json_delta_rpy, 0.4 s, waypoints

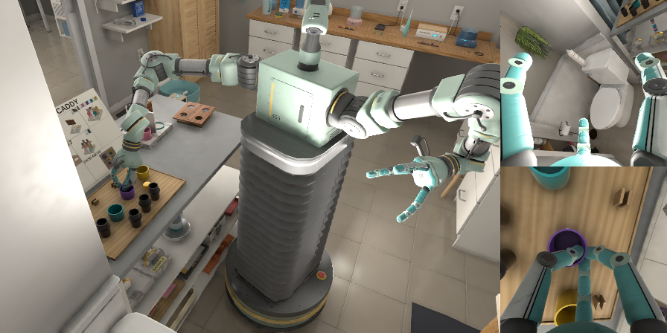R 524 -379 40, 37 0 -93, -2 -100 0, 0, tips 0 -8 147, 6 5 145, -6 5 146. L 198 397 320, 85 -48 -21, -53 -80 -29, 142, tips 0 82 147, 71 -41 147, -71 -41 147. Base. Camera 939 545 897, -60 -50 -63, -66 75 5

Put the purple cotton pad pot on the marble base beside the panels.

{"right": {"position": {"x": -2.0, "y": -1.9, "z": 15.7}, "thumb": {"thumb_x": 0.0, "thumb_y": 8.3, "thumb_z": -4.4}, "index": {"index_x": -5.5, "index_y": -6.9, "index_z": -3.1}, "middle": {"middle_x": 6.0, "middle_y": -7.0, "middle_z": -5.0}}, "left": {"position": {"x": -0.3, "y": 0.0, "z": 0.1}, "rotation": {"roll": 0.0, "pitch": -0.1, "yaw": 0.0}}}
